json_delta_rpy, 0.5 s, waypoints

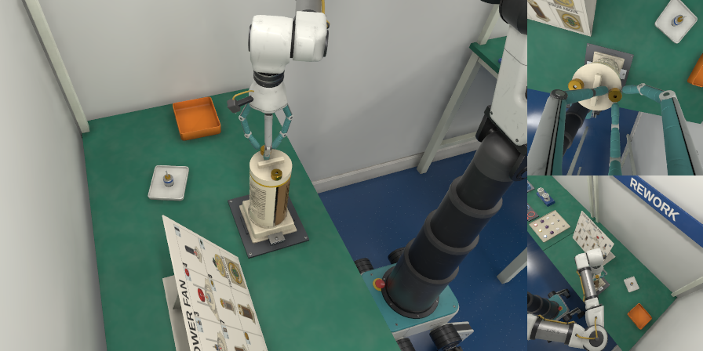R 481 -206 253, -1 0 -100, -25 -97 0, 31, tips 0 -21 199, 19 11 200, -19 11 199. Base. Camera 701 428 979, -20 -60 -78, -96 29 3

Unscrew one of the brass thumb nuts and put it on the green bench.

{"arm": {"position": {"x": -0.4, "y": 0.2, "z": 0.0}, "rotation": {"roll": 0.2, "pitch": -0.4, "yaw": 1.1}, "grip": 0.12, "thumb": {"thumb_x": 0.0, "thumb_y": 3.7, "thumb_z": 0.0}, "index": {"index_x": -5.0, "index_y": -3.0, "index_z": 0.0}, "middle": {"middle_x": 4.0, "middle_y": -3.0, "middle_z": 0.0}}, "base": {"forward": 0.0, "left": 0.1, "turn_left": 0.0}}
